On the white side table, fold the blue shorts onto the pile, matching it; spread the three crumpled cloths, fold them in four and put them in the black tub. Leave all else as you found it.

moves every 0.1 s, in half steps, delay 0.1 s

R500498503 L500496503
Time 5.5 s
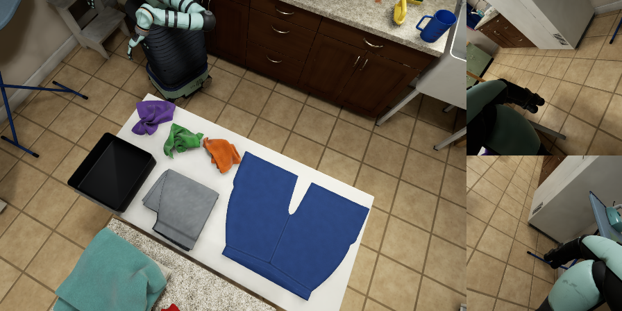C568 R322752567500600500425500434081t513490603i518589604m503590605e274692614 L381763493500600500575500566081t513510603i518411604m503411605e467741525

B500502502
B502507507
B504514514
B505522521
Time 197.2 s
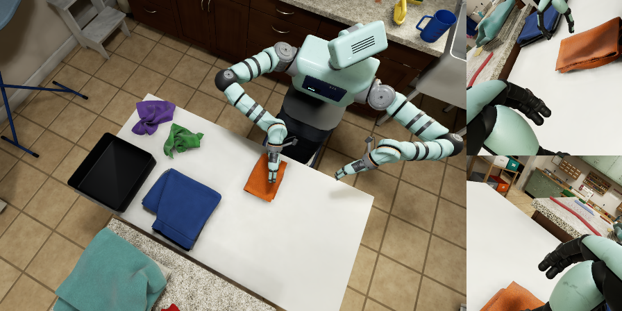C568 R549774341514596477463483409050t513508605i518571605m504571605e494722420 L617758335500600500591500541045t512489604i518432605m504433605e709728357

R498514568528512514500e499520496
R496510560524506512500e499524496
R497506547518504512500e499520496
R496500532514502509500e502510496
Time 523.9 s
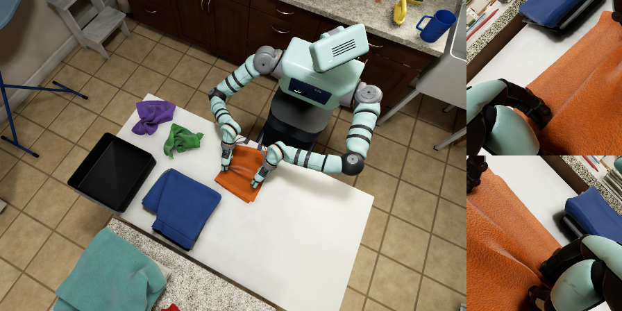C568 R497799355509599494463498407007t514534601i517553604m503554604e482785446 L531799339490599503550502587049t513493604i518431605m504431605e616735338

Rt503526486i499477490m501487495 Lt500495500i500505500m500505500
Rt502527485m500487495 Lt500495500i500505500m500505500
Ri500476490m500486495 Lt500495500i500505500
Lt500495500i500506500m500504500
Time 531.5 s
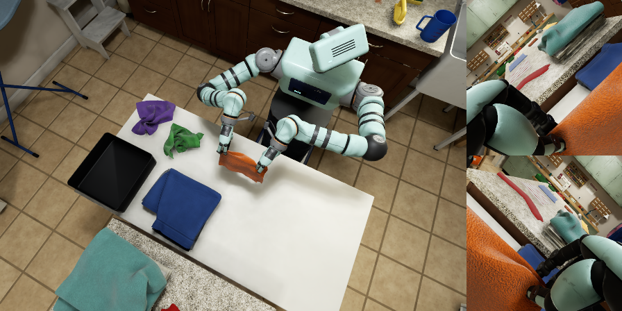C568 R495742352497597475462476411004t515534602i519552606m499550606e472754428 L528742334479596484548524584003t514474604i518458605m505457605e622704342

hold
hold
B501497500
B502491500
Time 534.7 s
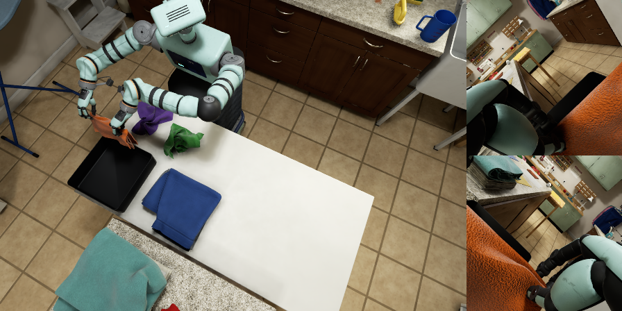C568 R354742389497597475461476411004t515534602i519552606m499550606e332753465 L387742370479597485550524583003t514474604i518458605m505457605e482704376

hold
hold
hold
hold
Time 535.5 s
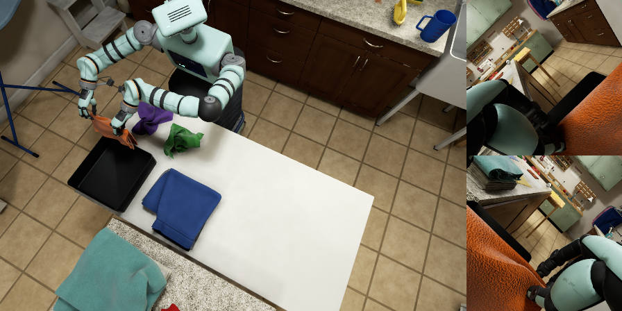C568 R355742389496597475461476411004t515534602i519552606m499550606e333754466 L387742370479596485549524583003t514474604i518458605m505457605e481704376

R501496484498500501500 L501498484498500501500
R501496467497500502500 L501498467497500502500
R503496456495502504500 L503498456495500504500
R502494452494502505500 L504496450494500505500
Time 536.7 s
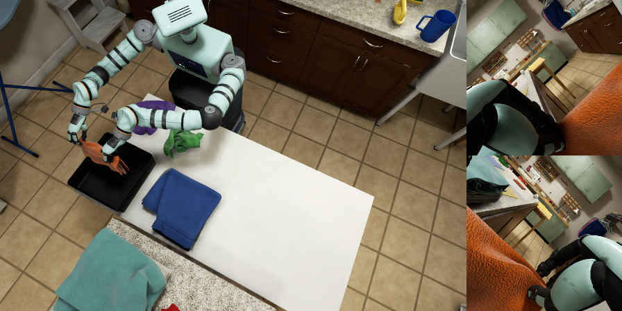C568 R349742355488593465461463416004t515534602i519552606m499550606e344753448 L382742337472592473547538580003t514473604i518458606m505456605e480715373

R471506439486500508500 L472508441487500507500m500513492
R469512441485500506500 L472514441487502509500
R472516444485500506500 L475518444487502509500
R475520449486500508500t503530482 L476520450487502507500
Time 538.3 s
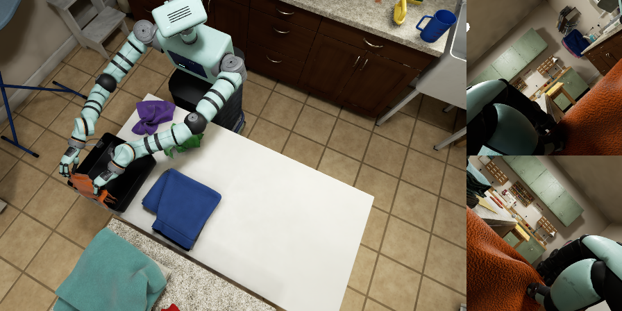C568 R337760330479581445467441426004t517536602i520553606m505551607e352759443 L369760312460580456543559569003t514472604i518457606m502457605e465733378

hold
hold
hold
L504494505
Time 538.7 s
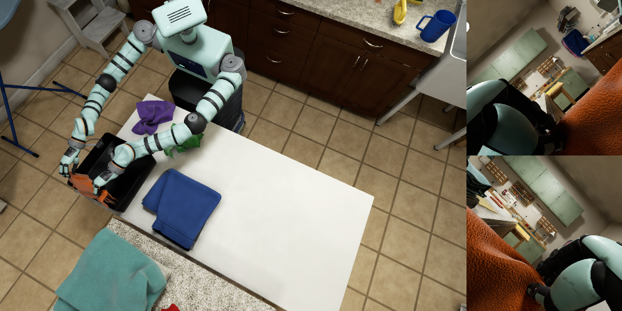C568 R337760330479581445467441426004t517536602i520553606m505551607e352759443 L369760312460581456543559569003t514472604i518457606m502457605e465733378

hold
hold
hold
hold
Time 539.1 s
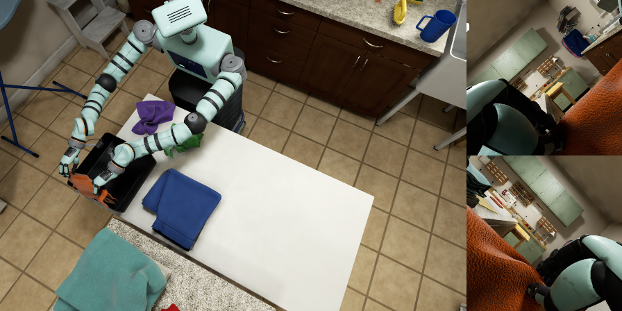C568 R337760330479581445467441426004t517536602i520553606m505551607e352759443 L369760312460581456543559569003t514472604i518457606m502457605e465733378

hold
R507514513 L509516513e504506499
R512532523502500499500 L515534524502500499500
R517536534505500496500 L521536536505500496500
R521532546509500496500 L524532547509498496500
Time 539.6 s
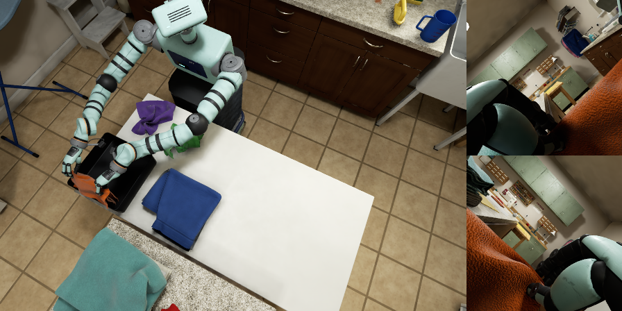C568 R338765333479582446466442426004t517535602i520553606m505551607e351764446 L371765315461581457543558569003t514472604i518457606m502457605e469735376

R528526559514500495500 L529526558513498493500
R532526565517500493500 L532524565516498491500
R534534564520500490500e490524527 L532534565519498489500e523498491
R531542559523502488500 L531542559524498485500
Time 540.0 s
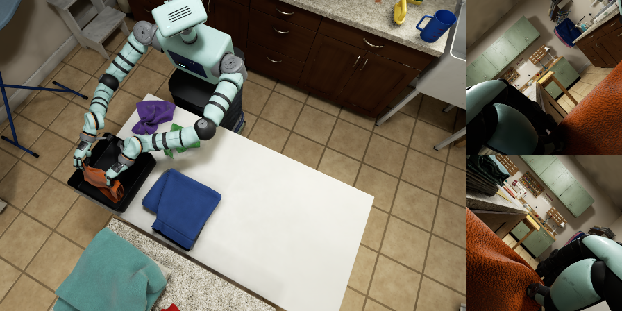C568 R344772345483588455464452420004t517535602i519553606m505551607e348771454 L377772328466587464545548575003t514473604i518458606m502457605e477736372

R526548553526502488500 L529548553525498484500
R524552547528500487500 L524552550525498484500
R522552541526500488500t502531481 L520552542524498485500
R520552538522500489500 L519550536521500488500
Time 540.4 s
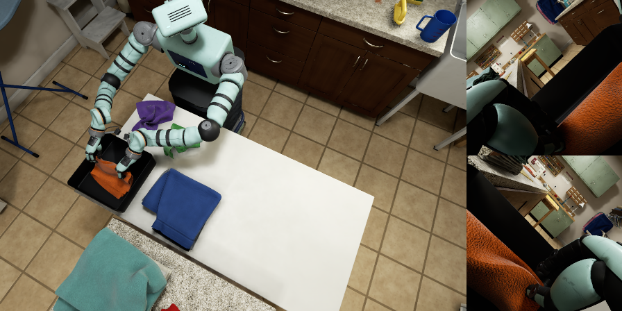C568 R350784357491596472460471413004t517534603i519552606m505550606e348775458 L382784339477595480548529583003t514473605i518458605m502457605e479738372

R516546533517500493500m499484492 L517544530516500491500
R512536526513500493500 L513538525513500493500m502512493
R508520514t502533480 L509520516
R504504505
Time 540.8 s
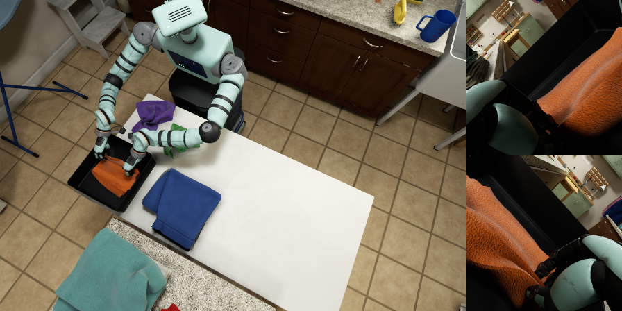C568 R353794363497599483458483411004t516533603i519551606m500548606e349779460 L386794346483598491549516586003t514473605i518459605m503457604e479741372

Ri497472486 L502498503502500499500t505460477
hold
L501496502
Rt503534479m504485492 Li495527483
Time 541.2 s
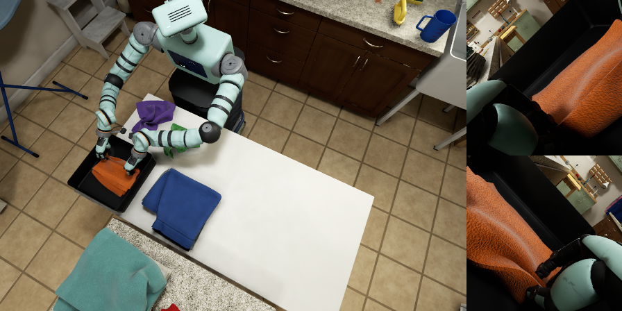C568 R353794363497599483458484411004t515533603i518550606m500548606e349779460 L386794346483598492549516586003t514474605i518459605m504457605e479741372

hold
Ri497472485
Ri497472485 L500498500
Lt505459477m501513493
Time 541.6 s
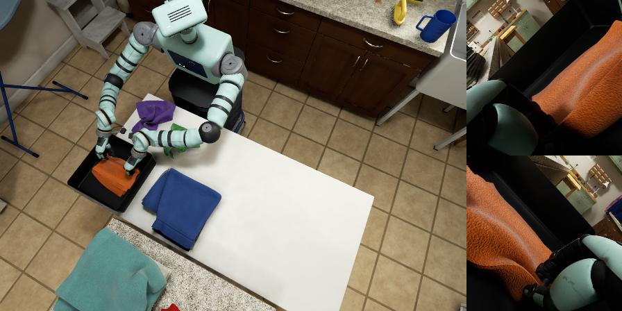C568 R353794363497599483458484411004t519532603i519550606m508548606e349779460 L386794346483598492549516586003t514474605i518459605m504457605e479741372

hold
hold
hold
hold
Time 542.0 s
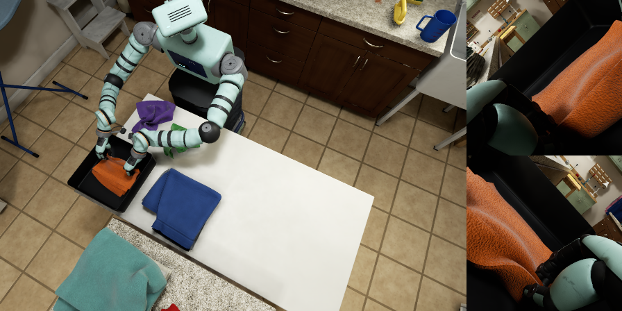C568 R353794363497599484458484411004t519532603i518550606m508548606e349779460 L385794346483598492549516586003t513474605i518459605m502458605e479741372

R500496500 L502496499
L499496496498500501500
R500496497 L497496492497500502500
R499496496498500501500 L497496490497500502500
R498496494 L497494490497500502500
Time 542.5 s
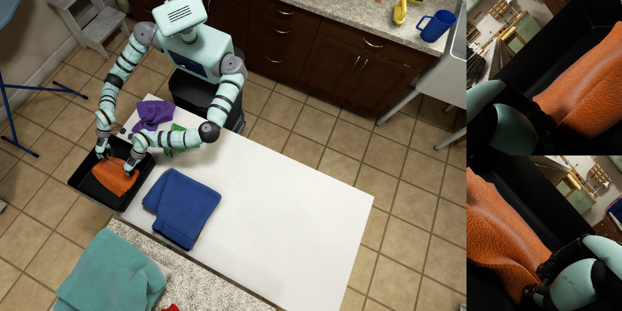C568 R353794363497599483458484411004t519532603i518550606m508548606e349779460 L385794344482598490549517585003t513474605i518459605m502458605e478742372

R498494494498500501500 L495494489
R499494496 L496494488497500502500
R498496497498500501500 L497496490e491498504
R498496497 L497496490497500502500e491498504
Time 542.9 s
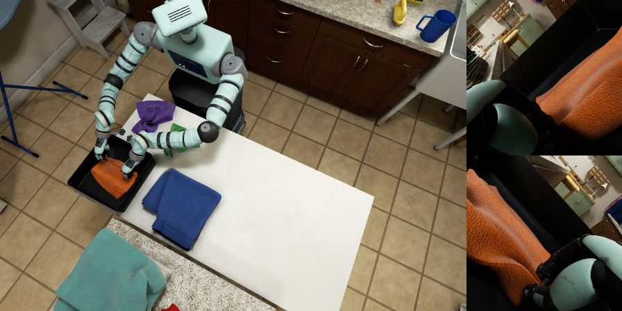C568 R352793361496598482459482411004t519532603i518550606m508548606e349778459 L383793341481598489549519585003t514474605i518459605m502458605e477741373

R499496496498500501500 L496494491497500502500
R500496497 L497496492497500502500
R499496498498500501500 L498496494
R500496500 L500496497
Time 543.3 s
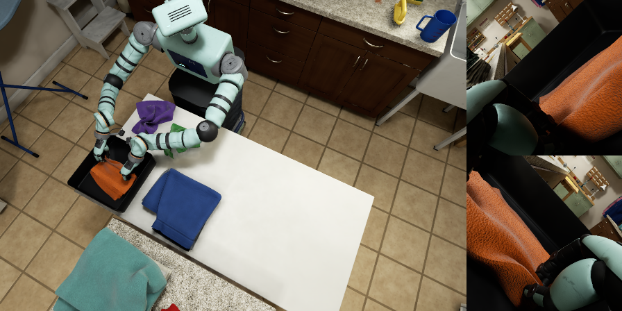C568 R351793360495598482459481411004t519532603i518550606m508548606e349777459 L382793339480597487549522585003t514474605i518459605m502458605e476741373

hold
hold
hold
L504492505
R502496503 L505488506503500498500
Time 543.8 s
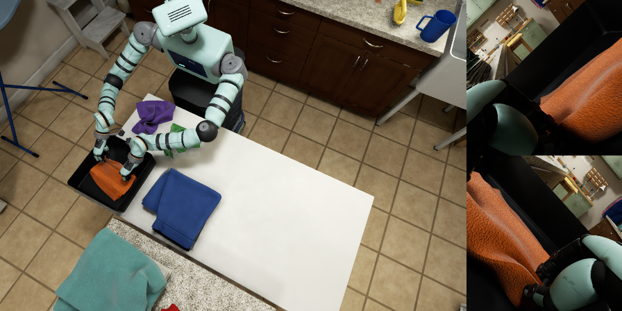C568 R351793360495598481459481411004t519532603i518550606m508548606e349777459 L382793339480597486549522585003t514474605i518459605m502458605e476741373

R504494505 L506486508505500496500
R505492506 L507484510505500496500
R505492506 L508482511508500497500
R505494506 L508482511508500497500
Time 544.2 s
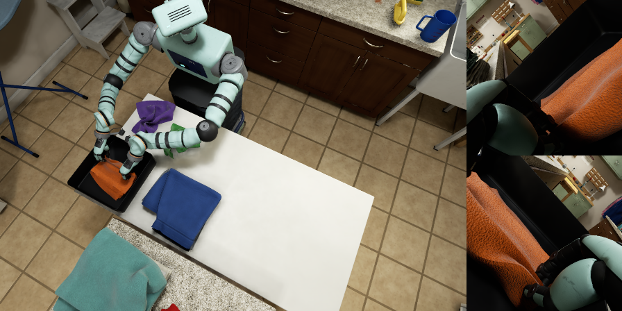C568 R352792361495598481459481411004t519532603i518550606m508548606e349778459 L383790340482598491549517585003t513474605i518459605m502458605e477739373

R504494505502500499500 L508482511506500495500
R504494505 L508482511506500495500
R505494506 L507482510508500497500
R505494506 L507484510508500497500
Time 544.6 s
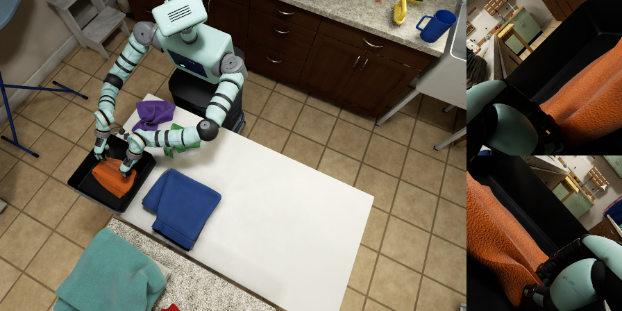C568 R352792361496598482459482411004t519532603i518550606m508548606e349778459 L384787343485599496550511586003t513474605i518459605m502458605e477736372

R504494505 L507486510505500496500
R504494505 L506486508505500496500
hold
R501496502
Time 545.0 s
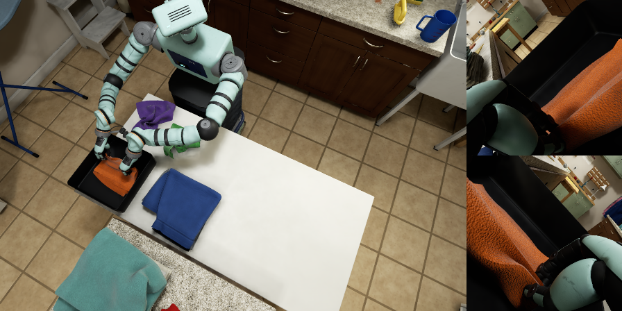C568 R353791362496598482459482411004t519532603i518550606m508548606e349778459 L385785344487599499550507586003t513474605i518459605m502458605e477735372

hold
hold
R502498503 L502500503498500501500
R504500505502500499500 L504506505497500502500
R504500505 L505510506495500504500
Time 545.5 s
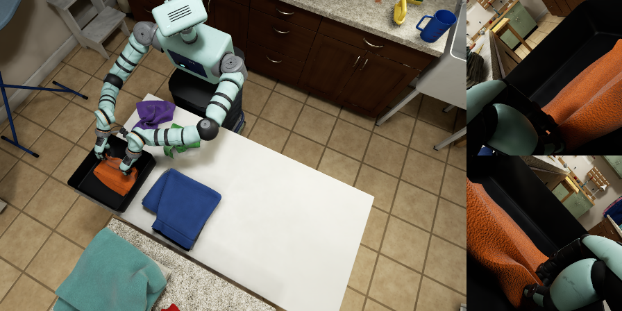C568 R353792362496598483459483411004t519532603i518550606m508548606e349778459 L385786344487599498550508586003t513474605i518459605m502458605e478735372

R504500505 L506514508495500504500
R504500505 L506516508495500504500
R504500505 L505514506494500502500
R502500506503500500500 L505514506494500502500
